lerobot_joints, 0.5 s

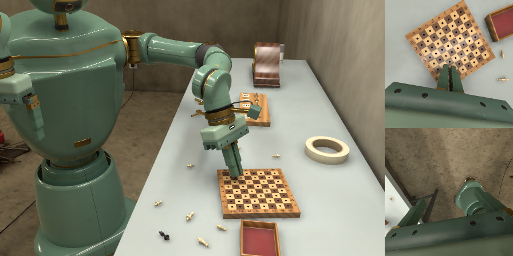R joints 139 51 -93 112 -110 125 -111, 486 -227 967, 0 0 -100, -77 -64 0, 110. L joints 111 24 -87 69 101 -97 85, 739 174 840, 37 7 -93, 16 -99 -1, 5. Torso joints 133. Camera 1190 -291 1283, -71 53 -46, 60 80 -1
{"right_j1.pos": 138.9, "right_j2.pos": 50.8, "right_j3.pos": -93.5, "right_j4.pos": 112.4, "right_j5.pos": -109.9, "right_j6.pos": 125.3, "right_j7.pos": -110.7, "right_grip.pos": 100, "left_j1.pos": 111.2, "left_j2.pos": 24.3, "left_j3.pos": -87.1, "left_j4.pos": 69.5, "left_j5.pos": 101.1, "left_j6.pos": -97.3, "left_j7.pos": 84.9, "left_grip.pos": 4, "t1.pos": 132.6}

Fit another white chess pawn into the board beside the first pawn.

{"right_j1.pos": 138.8, "right_j2.pos": 50.8, "right_j3.pos": -93.5, "right_j4.pos": 112.4, "right_j5.pos": -109.9, "right_j6.pos": 125.3, "right_j7.pos": -110.7, "right_grip.pos": 100, "left_j1.pos": 110.7, "left_j2.pos": 24.3, "left_j3.pos": -87.2, "left_j4.pos": 69.7, "left_j5.pos": 100.5, "left_j6.pos": -96.8, "left_j7.pos": 85.0, "left_grip.pos": 17, "t1.pos": 132.6}
